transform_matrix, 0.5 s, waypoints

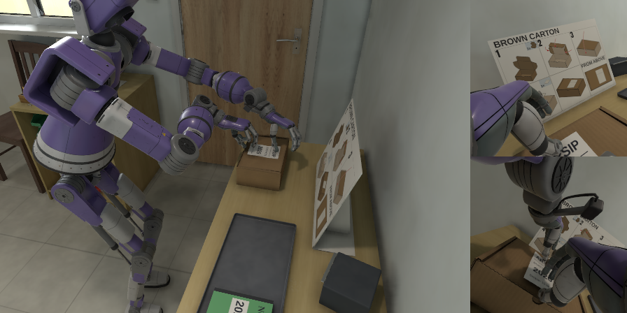R 497 66 105, 39 -9 -92, 89 -22 40, 22, tips 15 28 124, 24 66 125, 6 66 126, -10 40 66. L 629 37 105, 11 -44 -89, -88 37 -29, 48, tips 15 -16 125, 21 -78 125, 4 -79 125, -12 -79 121. Base. Camera 462 -975 774, -1 82 -57, 100 1 0
right matrix: 0.243 0.890 0.386 0.497 0.970 -0.224 -0.094 0.066 0.003 0.398 -0.918 0.105; gripper: 0.022; thumb: 0.015 0.028 0.124; index: 0.024 0.066 0.125; middle: 0.006 0.066 0.126; ring: -0.010 0.040 0.066
left matrix: -0.456 -0.883 0.113 0.629 -0.819 0.367 -0.442 0.037 0.349 -0.294 -0.890 0.105; gripper: 0.048; thumb: 0.015 -0.016 0.125; index: 0.021 -0.078 0.125; middle: 0.004 -0.079 0.125; ring: -0.012 -0.079 0.121
base: 0.000 0.000 0.000

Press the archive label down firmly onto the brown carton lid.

right matrix: 0.068 0.888 0.454 0.510 0.988 -0.123 0.093 0.013 0.139 0.442 -0.886 0.122; middle: 0.006 0.065 0.125
left matrix: -0.457 -0.882 0.115 0.628 -0.819 0.367 -0.441 0.037 0.346 -0.296 -0.890 0.096; gripper: 0.056; thumb: 0.012 -0.008 0.124; index: 0.021 -0.079 0.125
